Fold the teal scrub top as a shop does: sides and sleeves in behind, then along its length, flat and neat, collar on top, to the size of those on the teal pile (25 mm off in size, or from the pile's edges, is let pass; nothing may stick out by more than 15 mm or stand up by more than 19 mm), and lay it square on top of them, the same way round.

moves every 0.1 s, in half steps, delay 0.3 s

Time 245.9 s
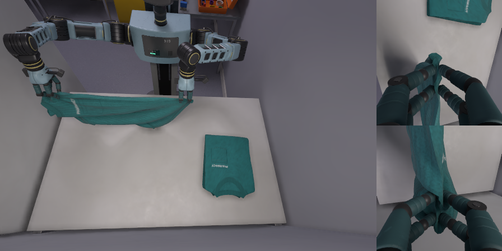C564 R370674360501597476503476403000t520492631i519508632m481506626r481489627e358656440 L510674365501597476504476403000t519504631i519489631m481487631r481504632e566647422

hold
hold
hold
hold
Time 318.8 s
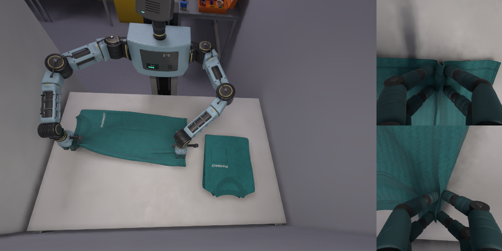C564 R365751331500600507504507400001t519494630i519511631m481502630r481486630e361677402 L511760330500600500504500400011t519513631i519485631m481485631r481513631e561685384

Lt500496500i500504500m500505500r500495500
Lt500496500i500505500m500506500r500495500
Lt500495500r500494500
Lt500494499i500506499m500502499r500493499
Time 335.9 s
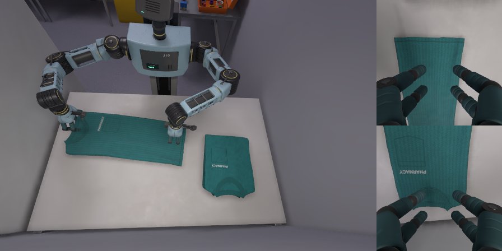C564 R381714346500600500498500400053t519465631i519534631m481534631r481466631e355685413 L502709335500600500491500400052t519535631i519466631m481467631r481533631e559662385

R571514525500464500500 L498518514500522500500
R576514527502460499500 L498520516500522500500t500501500
R578516528502458499500 L498520516500524500500
R582516531500456500500 L498520516500524500500
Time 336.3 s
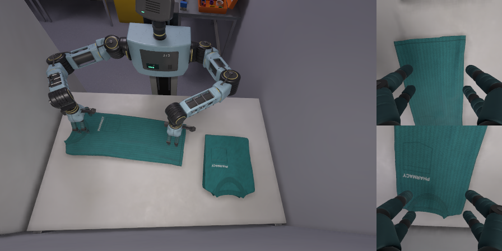C564 R391716349500600500516500401079t519452631i519547631m481548631r481452631e355686412 L501712336500600500480500402079t519548631i519452631m481452631r481548631e560663385

R585518532500456500500 L497522517501526502500
R587518533500454500500e516510473 L497522519501526502500
R590518534502452499500e520500467 L496524520500528500500
R592518533501450497500e525498463 L497524519500528500500
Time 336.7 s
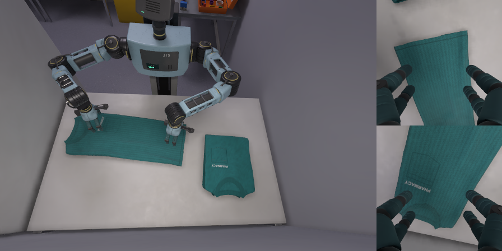C564 R403719354499600500539500408079t519452631i519548631m481548631r481452631e358689409 L500715339501600500467500405080t519548631i519452631m481452631r481548631e561665385

R592518535501450497500 L496524520500528500500
R595520536499450498500e533504457 L496524520500528500500
R595520536500448500500e538500452 L496524520500530500500
R597520536500448500500e543504450 L497524519500530500500
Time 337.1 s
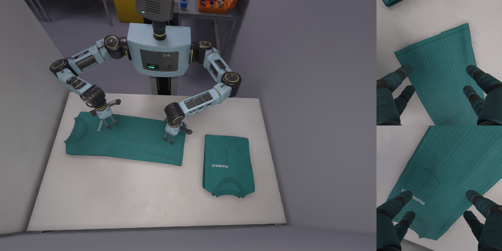C564 R418722359499600500562500421079t519452631i519548631m481548631r481452631e361689403 L500719341500600500453500412080t519548631i519452631m481452631r481548631e562667386

R597520536502448499500e551504447 L497524519501530502500
R595520536502448499500e551498449 L496524520501530502500
R595520536499450498500e557500451 L496524520498528501500
R592520535499450498500e559500452 L496524520498528501500
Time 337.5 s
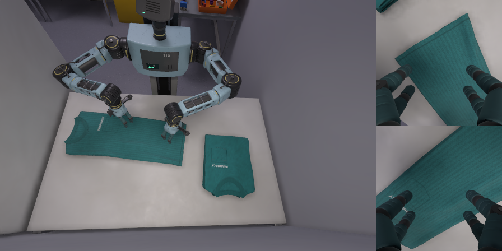C564 R433726364499600500582500443079t519452631i519548631m481548631r481452631e368690395 L499723344501600500439501421080t519548631i519452631m481452631r481548631e563669386

R592520535499450498500e565506454 L496524520500528500500
R590518534502452499500e570512456 L495524518500528500500
R587518533500454500500 L495524518500528500500
R585518532500454500500 L497522517500526500500
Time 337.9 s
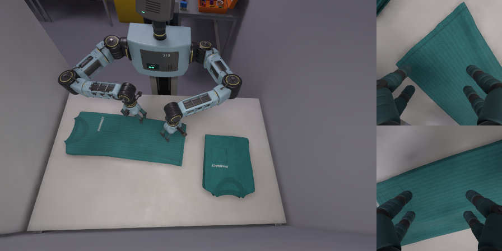C564 R449729370500600500595500468079t519452631i519548631m481548631r481452631e378690387 L498728347500600500427500432080t519548631i519452631m481452631r481548631e564670386

R582518531499456498500 L497522517500524500500
R579516530499458498500 L497520517500524500500
R574516528499460498500 L496518515500524500500
R569514526500462500500 L496518515500522500500
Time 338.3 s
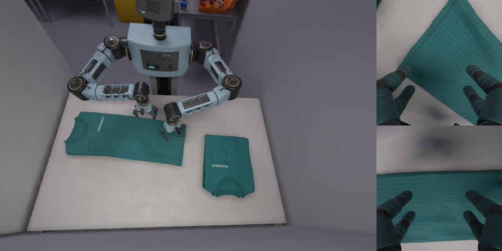C564 R463733375499600500600501494079t519452631i519548631m481548631r481452631e390692381 L497732349500600500417500444080t519548631i519452631m481452631r481548631e564672386

R563514524500464500500 L495516513500520500500
R561512523501466497500 L495516513501518502500
R554512522501470497500 L497514512501516502500
R546510519499474498500 L498512510500514500500
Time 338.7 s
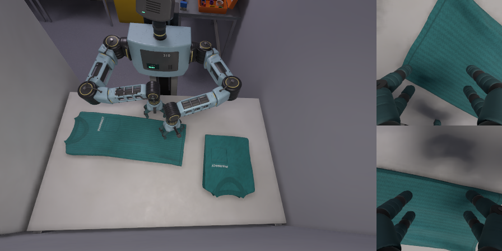C564 R475735379499600500599501517079t519452631i519548631m481548631r481452631e401693377 L496735352500600500411500455080t519548631i519452631m481452631r481548631e564673386

R531506515 L499508507500510500500
R517502508
R506500504500496500500
hold
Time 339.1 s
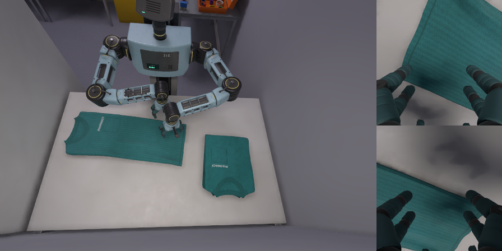C564 R484737382500600500594500533079t519452631i519548631m481548631r481452631e409694376 L496737353500600500407500463080t519548631i519452631m481452631r481548631e565675386

hold
L499498503
hold
hold
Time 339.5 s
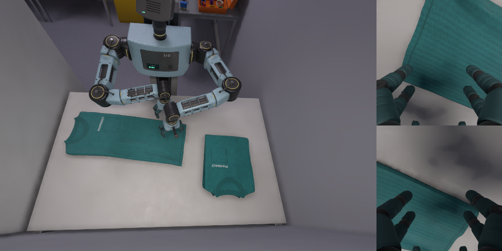C564 R485737383500600500594500535079t519452631i519548631m481548631r481452631e410694376 L496738353500600500406500465080t519548631i519452631m481452631r481548631e565675386

R496500502 L496498502
hold
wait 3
B500500499
B503499492
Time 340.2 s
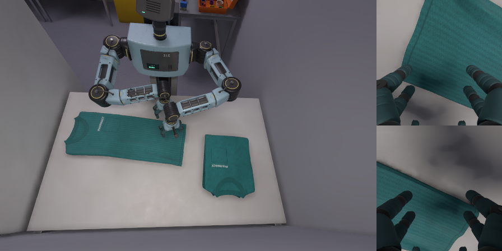C564 R485738383500600500594500535079t519452631i519548631m481548631r481452631e410694376 L496737353500600500406500465080t519548631i519452631m481452631r481548631e564675385

B508496478
B513493462
B517491449
B521489439
B523487433
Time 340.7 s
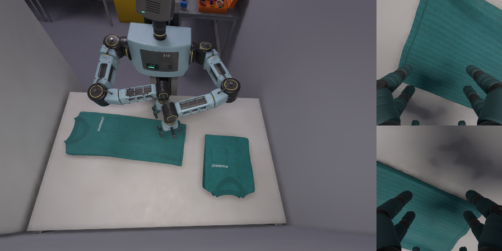C564 R481737381499600500595501531079t519452631i519548631m481548631r481452631e403694377 L490737351499600500405500469080t519548631i519452631m481452631r481548631e558675377

B523487432
B522488434
B520489440
B517490450
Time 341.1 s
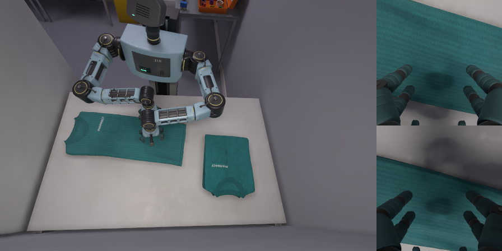C564 R459738371500600500599500512079t519452631i519548631m481548631r481452631e382694384 L463738340500600501401500488080t519548631i519452631m481452631r481548631e534675352

B512493462
B507496477
hold
hold
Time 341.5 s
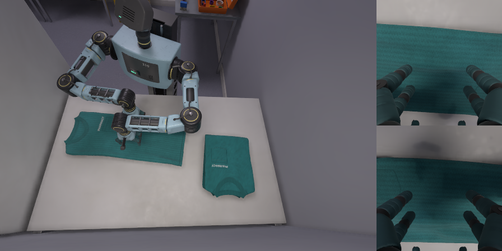C564 R439738367500600500600500495079t519452631i519548631m481548631r481452631e367694392 L437738336500600501400500505080t519548631i519452631m481452631r481548631e512675337

hold
hold
hold
hold
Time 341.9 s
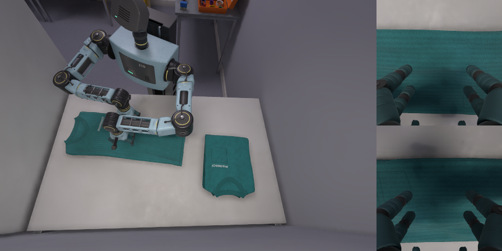C564 R436737367500600500600500493079t519452631i519548631m481548631r481452631e365694393 L434737336500600500400500507080t519548631i519452631m481452631r481548631e510675336

hold
hold
R501512502 L501510502
R500524500 L500524500
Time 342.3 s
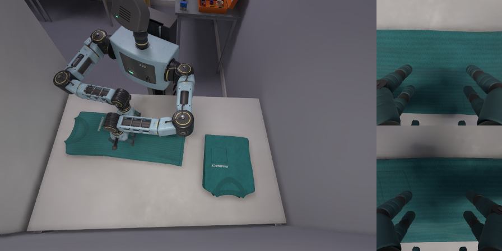C564 R436738367500600500600500493079t519452631i519548631m481548631r481452631e365694393 L434738336500600501400500507080t519548631i519452631m481452631r481548631e510675336

R500540500 L502540499
R502548499 L502550499
R502556499 L504556498
R502558499 L504558498
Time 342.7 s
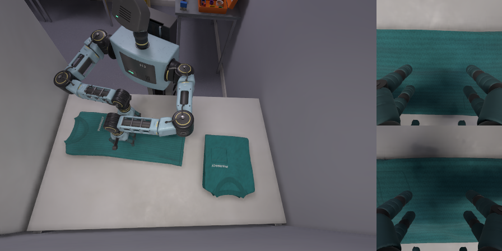C564 R436740367500600500600501493079t519452631i519548631m481548631r481452631e365695393 L434740335500600500400500507080t519548631i519452631m481452631r481548631e509676336

R502558499 L503558501
R502556499 L502556499498500501500
R500550500 L503552501
R500542500 L502542499
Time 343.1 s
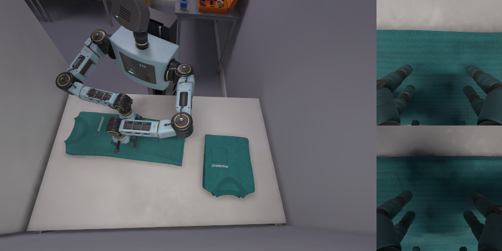C564 R436749366499600500600501493079t519452631i519548631m481548631r481452631e366699394 L434749335500600501400500507080t519548631i519452631m481452631r481548631e509680336

R500528500 L501528502
hold
hold
hold
